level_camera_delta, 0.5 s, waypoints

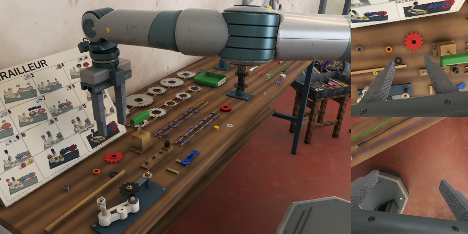R 713 314 1544, 0 100 0, 93 0 37, 128. L -165 421 760, 1 100 0, 56 0 83, 62. Base. Camera 1323, 0 46 89, 100 0 0

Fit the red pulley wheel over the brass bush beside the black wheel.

R500500500500500500500 L489579528500500500500 B500500500
